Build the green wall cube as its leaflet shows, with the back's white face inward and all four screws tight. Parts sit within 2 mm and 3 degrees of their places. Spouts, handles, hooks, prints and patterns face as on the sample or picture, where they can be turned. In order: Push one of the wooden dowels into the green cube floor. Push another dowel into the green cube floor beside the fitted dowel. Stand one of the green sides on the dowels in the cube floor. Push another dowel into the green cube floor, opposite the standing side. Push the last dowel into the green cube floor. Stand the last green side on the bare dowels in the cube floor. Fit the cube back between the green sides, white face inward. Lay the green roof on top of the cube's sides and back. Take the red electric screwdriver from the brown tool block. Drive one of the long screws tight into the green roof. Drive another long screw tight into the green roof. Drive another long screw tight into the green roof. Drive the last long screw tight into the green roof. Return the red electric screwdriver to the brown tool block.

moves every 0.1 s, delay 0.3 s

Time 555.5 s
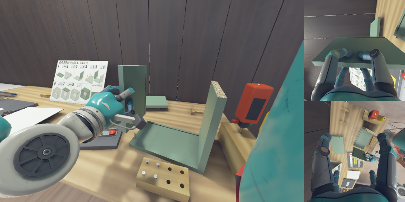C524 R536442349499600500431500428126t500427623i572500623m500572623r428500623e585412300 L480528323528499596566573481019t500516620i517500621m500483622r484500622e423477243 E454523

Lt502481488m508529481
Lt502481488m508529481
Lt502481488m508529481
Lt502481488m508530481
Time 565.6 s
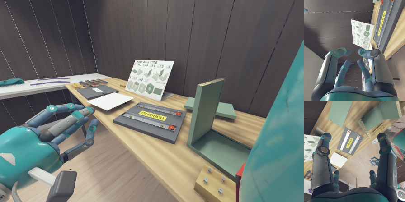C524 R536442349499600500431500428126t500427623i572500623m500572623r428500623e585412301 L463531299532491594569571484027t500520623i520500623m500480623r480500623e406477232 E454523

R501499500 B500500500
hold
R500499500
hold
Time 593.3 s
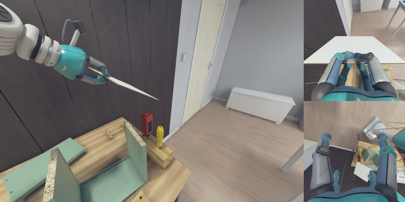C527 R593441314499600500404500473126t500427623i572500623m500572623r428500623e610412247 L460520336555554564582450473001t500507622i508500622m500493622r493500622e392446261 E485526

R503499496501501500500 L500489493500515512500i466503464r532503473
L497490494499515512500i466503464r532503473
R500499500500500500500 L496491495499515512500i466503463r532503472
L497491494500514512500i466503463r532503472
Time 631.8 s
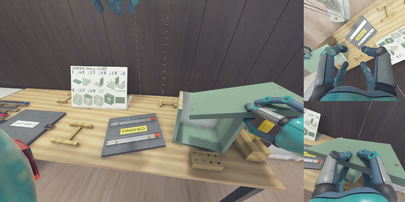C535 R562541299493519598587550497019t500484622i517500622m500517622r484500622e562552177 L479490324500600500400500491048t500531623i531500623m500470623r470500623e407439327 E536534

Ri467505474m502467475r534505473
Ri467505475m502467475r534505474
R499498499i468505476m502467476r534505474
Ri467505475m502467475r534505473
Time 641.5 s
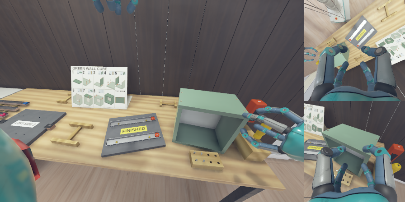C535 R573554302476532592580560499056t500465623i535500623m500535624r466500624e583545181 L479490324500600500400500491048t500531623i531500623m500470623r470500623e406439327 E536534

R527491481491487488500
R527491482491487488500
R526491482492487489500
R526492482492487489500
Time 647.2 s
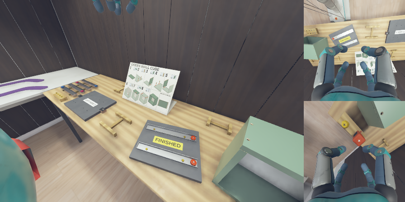C535 R643537252500600500557500582056t500465623i535500623m500535624r466500624e627485181 L479490325500600500400500491048t500531623i531500623m500470623r470500623e406439327 E536534

E484502
E458506
E426510
E395515
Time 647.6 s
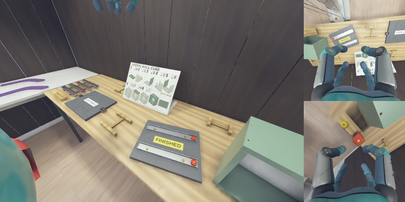C535 R643537252500600500557500582056t500465623i535500623m500535624r466500624e627485181 L479490324500600500400500491048t500531623i531500623m500470623r470500623e406439327 E536534

E369518
E351521
E342522
E344522
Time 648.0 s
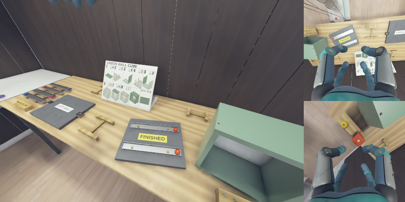C537 R633536288500600500534500594056t500465623i535500623m500535624r466500624e635484215 L455489317500600500406500466048t500531623i531500623m500470623r470500623e384439300 E521536

R501499499 E355520
E374517
E402514
E436509
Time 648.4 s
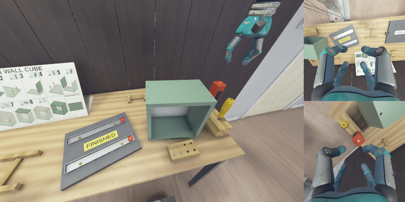C542 R569534358500600500470500595056t500465623i535500623m500535624r466500624e615482301 L411487272500600500446500416048t500531623i531500623m500470623r470500623e364437217 E484542

hold
hold
hold
hold
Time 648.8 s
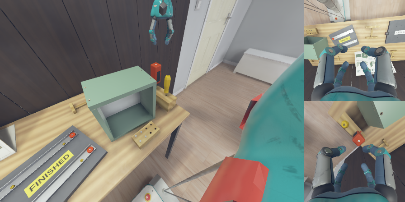C545 R507533376500600500432500573056t500465623i535500623m500535624r466500624e573481345 L401486231500600500487500401048t500531623i531500623m500470623r470500623e383435161 E459545

hold
hold
R500501498
R496518496
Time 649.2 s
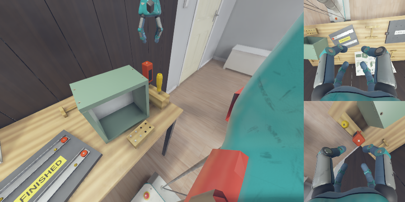C546 R496533377500600500427500568056t500465623i535500623m500535624r466500624e564481350 L401486224500600500495500400048t500531623i531500623m500470623r470500623e388435152 E454546

R491536493
R489543492500499500500
R490540493 L500499500
R495524495
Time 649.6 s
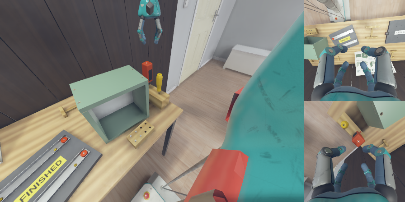C546 R495536376500600500427500568056t500465623i535500623m500535624r466500624e563483350 L401486224500600500495500400048t500531623i531500623m500470623r470500623e388435152 E454546

R499507498
hold
hold
hold
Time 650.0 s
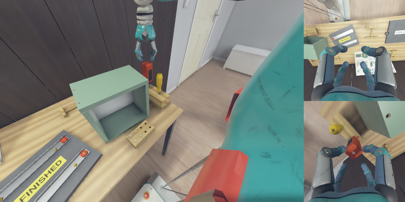C546 R491552373500600500426500567056t500465623i535500623m500535624r466500624e559491348 L401486224500600500495500400048t500531623i531500623m500470623r470500623e388435152 E454546

hold
hold
R501498500
hold
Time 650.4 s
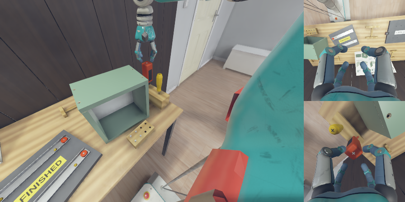C546 R491552373500600500426500567056t500465623i535500623m500535624r466500624e559491348 L401486224500600500495500400048t500531623i531500623m500470623r470500623e388435152 E454546

hold
hold
R502508499
R503519499501500501500
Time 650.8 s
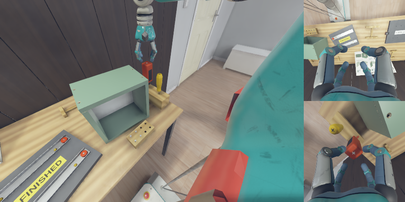C546 R491552373500600500426500567056t500465623i535500623m500535624r466500624e559491348 L401486224500600500495500400048t500531623i531500623m500470623r470500623e388435152 E454546

R502529499
R501532500
R500534499
R501533499
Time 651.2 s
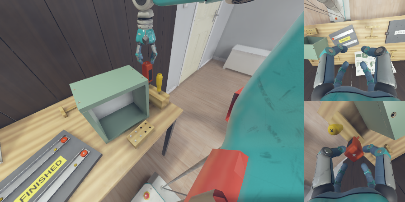C546 R491556373499600501426499567056t500465623i535500623m500535624r466500624e559493348 L401486224500600500495500400048t500531623i531500623m500470623r470500623e388435152 E454546

R500526499
R500517500
R501508500
R500502499
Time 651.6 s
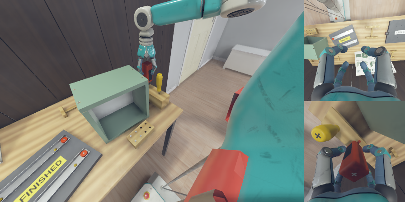C546 R492571373499600501426499567056t500465623i535500623m500535624r466500624e557500345 L401486224500600500495500400048t500531623i531500623m500470623r470500623e388435152 E454546

hold
R500498500
Rt500505500i496500500m500495500r505500500
Ri495500500m500494500r506500500
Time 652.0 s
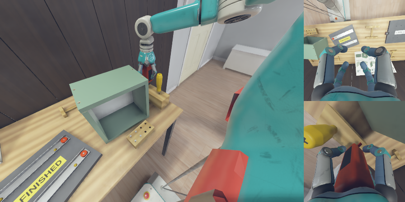C546 R491576373499600501426499567056t500465623i535500623m500535624r466500624e556502344 L401486224500600500495500400048t500531623i531500623m500470623r470500623e388435152 E454546

Rt500505500i495500500m500494500r506500500
Rt500505500i495500500m500494500r506500500
Rt500505500i495500500m500494500r506500500
Rt500505500i495500500m500494500r506500500
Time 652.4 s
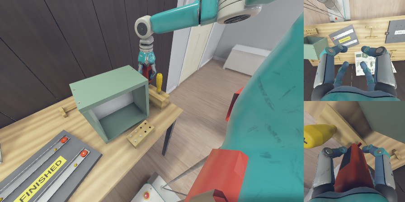C546 R491576374499600501426499568049t500469623i532500623m500532624r469500624e556502344 L401486224500600500495500400048t500531623i531500623m500470623r470500623e388435152 E454546

Rt500500499i495500500m500494500r501500499
Rt500502499i499500500m500497499r504500499
Rt500520491i474500487m500473485r529500485
Rt500535478i457500466m500456464r546500464
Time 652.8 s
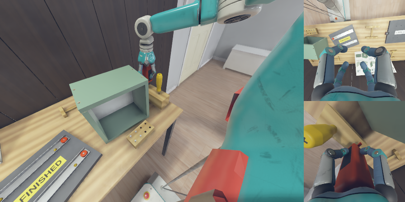C546 R491576374499600501426499568039t500473624i527500623m500526624r473500624e556502344 L401486224500600500495500400048t500531623i531500623m500470623r470500623e388435152 E454546

Rt500534478i457500466r545500464
Ri458500467
Rr544500465
hold
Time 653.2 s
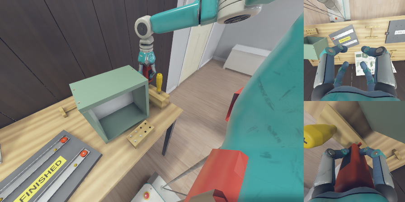C546 R491576374499600501426499568035t500475623i524500623m500524623r475500623e556502344 L401486224500600500495500400048t500531623i531500623m500470623r470500623e388435152 E454546

hold
R500490499
R500482499
R500474500t500534477i457500465m500456463r545500462
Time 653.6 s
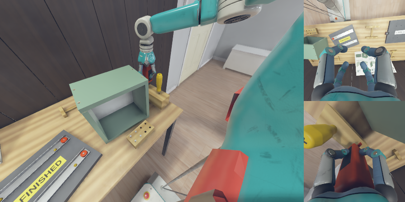C546 R491576374499600501426499568035t500475622i524500622m500523623r476500623e556502344 L401486224500600500495500400048t500531623i531500623m500470623r470500623e388435152 E454546

R501469499e507484506
R501465499t500537473i454500458m500453456r548500455e509482506
R502464499t500540468i452500451m500451449r550500448e508483506
R504461498500499500500t500541465i451500447m500451445r550500444e508482506
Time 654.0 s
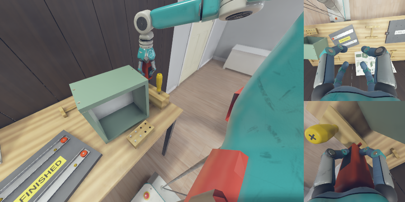C546 R491570373499600501426499567035t500475622i524500622m500523623r476500623e557500345 L401486224500600500495500400048t500531623i531500623m500470623r470500623e388435152 E454546

R506455497500497500500e512479505
R508450495500495500500t500541466i452500448e513476505
R510449491499494500500e515475504
R510449486500493500500
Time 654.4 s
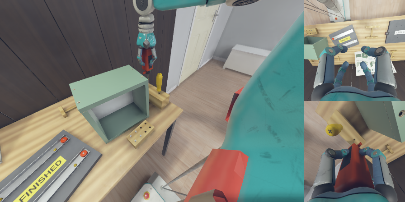C546 R492556373499600501426499567034t500476622i524500622m500523622r476500623e560492348 L401486224500600500495500400048t500531623i531500623m500470623r470500623e388435152 E454546

R511453479500492500500
R511458470500491500500
R511465462499491500500
R510475456499491499500
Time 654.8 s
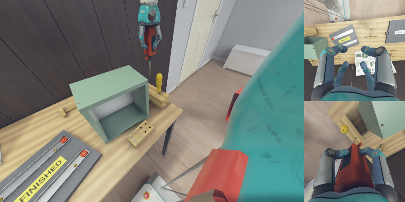C546 R496535370499600501420498560034t500475622i524500622m500523622r476500623e567482350 L401486224500600500495500400048t500531623i531500623m500470623r470500623e388435152 E454546

R508483452499491499500
R505493449499491500500
R503501448500492500500
R500510448500492500500
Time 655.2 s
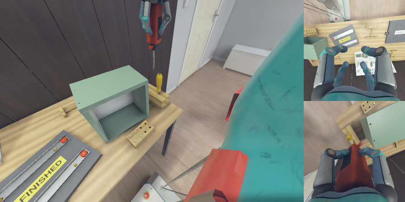C546 R500521355499600501413499549034t500475622i524500622m500523622r476500623e573475349 L401486224500600500495500400048t500531623i531500623m500470623r470500623e388435152 E454546

R497516451499492500500
R494522454499492500500
R492526457500492500500
R489531462500493500500
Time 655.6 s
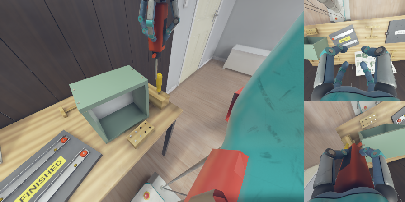C546 R502522333499600501407499537034t500475622i524500622m500523622r476500623e572477349 L401486224500600500495500400048t500531623i531500623m500470623r470500623e388435152 E454546

R486534466499493500500
R485535471499493500500
R484535476500494500500
R483534481500495500500
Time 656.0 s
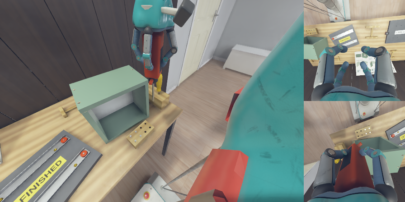C546 R498534315499600501404499527034t500475622i524500622m500523622r476500623e562488349 L401486224500600500495500400048t500531623i531500623m500470623r470500623e388435152 E454546

R483532485500495500500
R484531488500495500500
R485529490500496500500
R491516494500497500500
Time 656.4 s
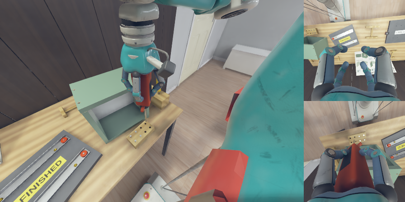C546 R491550304500600500402500518034t500475622i524500622m500523622r476500623e551501345 L401486224500600500495500400048t500531623i531500623m500470623r470500623e388435152 E454546

R497504497
hold
hold
R503505500501500502500
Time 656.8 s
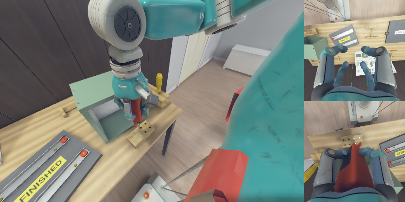C546 R485562300500600500401500512034t500475622i524500622m500523622r476500623e545508341 L401486224500600500495500400048t500531623i531500623m500470623r470500623e388435152 E454546

R504513500
R504512500501500502500
R502506500
R501504499
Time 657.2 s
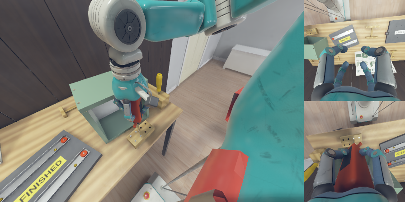C546 R485563300499600500401499511034t500475622i524500622m500523622r476500623e546509340 L401486224500600500495500400048t500531623i531500623m500470623r470500623e388435152 E454546

R500504499
R500505499
R501506500
R501506500t500540468
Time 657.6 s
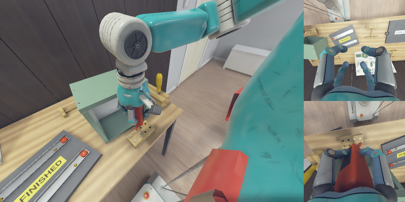C546 R486568300498600501401497511034t500475622i524500622m500523622r476500623e548510339 L401486224500600500495500400048t500531623i531500623m500470623r470500623e388435152 E454546

R502505500
R502498500
R502493500
R500488500
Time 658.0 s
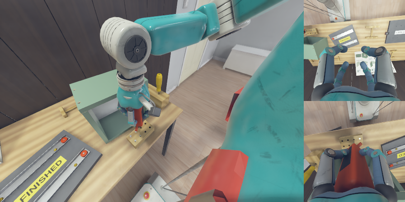C546 R485569300497600501401497511034t500475621i524500621m500523622r476500622e548511339 L401486224500600500495500400048t500531623i531500623m500470623r470500623e388435153 E454546

R500483500
R500481499
R501481499
R501478500e496489506
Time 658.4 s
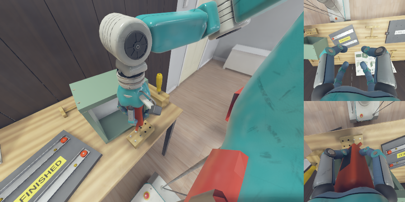C546 R486567300498600501401498512034t500475621i524500621m500523622r476500622e548510339 L401486224500600500495500400048t500531623i531500623m500470623r470500623e388435152 E454546

R501477500e495488506
R500484500
R500493499
hold
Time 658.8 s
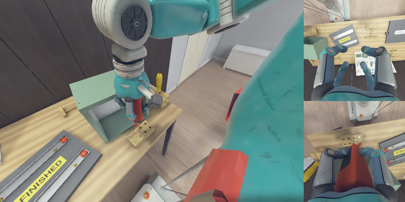C546 R486559300498600501401497511034t500475621i524500621m500523622r476500622e547507341 L401486224500600500495500400048t500531623i531500623m500470623r470500623e388435152 E454546

hold
hold
hold
hold
hold
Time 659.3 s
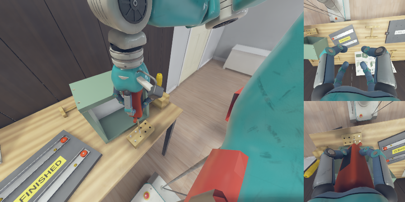C546 R486556300498600501401497511034t500475621i524500621m500523622r476500622e546505342 L401486224500600500495500400048t500531623i531500623m500470623r470500623e388435152 E454546

R499479510500496499500
R497459520500491499500
R499449525500489500500
R503449524500488500500
R506449523500488500500
R508449523500488499500
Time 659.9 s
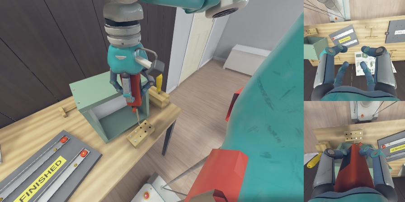C546 R485545306498600501400498503034t500475621i524500621m500523622r476500622e546499345 L401486224500600500495500400048t500531623i531500623m500470623r470500623e388435152 E454546

R510450524500488499500
R510452525500487499500e517461506
R508454528500485499500e517459504
R505457531500484500500e515466502
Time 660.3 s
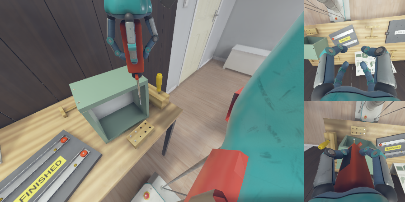C546 R488524316499600500401499485034t500475621i524500621m500523622r476500622e550484350 L401486224500600500495500400048t500531623i531500623m500470623r470500623e388435152 E454546

R497468533500483500500
R490480533500484499500e497488500
R491490521500490499500e495491500
hold
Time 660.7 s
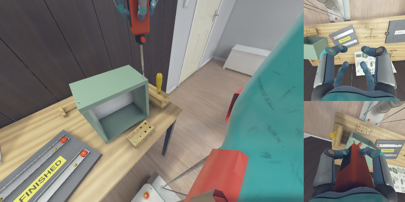C546 R490505329499600500407499464034t500475621i524500621m500523622r476500622e558468352 L401486224500600500495500400048t500531623i531500623m500470623r470500623e388435152 E454546

R501498499
hold
hold
hold
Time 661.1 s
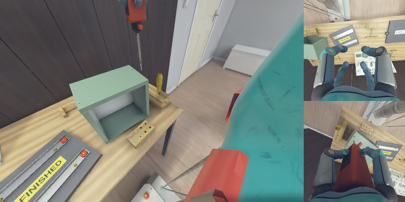C546 R487503336500600500412500452034t500475621i524500621m500523622r476500622e557465352 L401486224500600500495500400048t500531623i531500623m500470623r470500623e389435152 E454546

R501504499501500501500
R502510498
R503511497
R502509498
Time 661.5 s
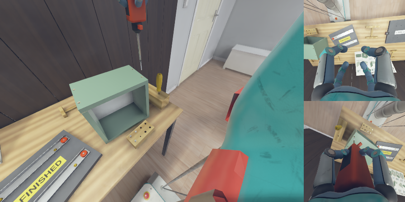C546 R488503336500600500412500453034t500475621i524500621m500523622r476500622e557465352 L401486224500600500495500400048t500531623i531500623m500470623r470500623e388435152 E454546

R501507499
R501507499
R501507499
R501507499
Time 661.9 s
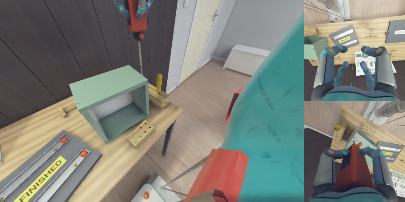C546 R488508336499600501412500453034t500475621i524500621m500523622r476500622e558467352 L401486224500600500495500400048t500531623i531500623m500470623r470500623e388435152 E454546

R501507499
R501506499
R501503499
hold
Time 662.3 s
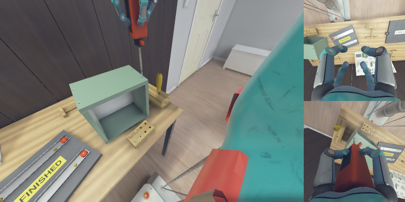C546 R488512336499600501412500453034t500475621i524500621m500523622r476500622e558469352 L401486224500600500495500400048t500531623i531500623m500470623r470500623e388435152 E454546

hold
R500499499
R500504499
R501510500
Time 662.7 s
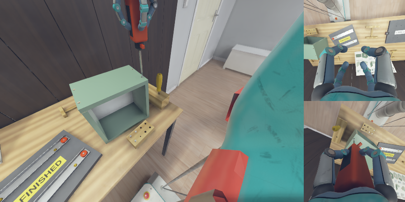C546 R488514335499600501412500453034t500475621i524500621m500523622r476500622e559470352 L401486224500600500495500400048t500531623i531500623m500470623r470500623e388435152 E454546

R501515500500500500500
R502518500
Rt500540468i452500451m500451447r550500446
hold
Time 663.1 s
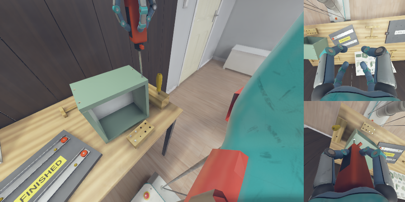C546 R488515336498600501412499452034t500475621i524500621m500523622r476500622e559471352 L401486224500600500495500400048t500531623i531500623m500470623r470500623e388435153 E454546

hold
hold
hold
hold
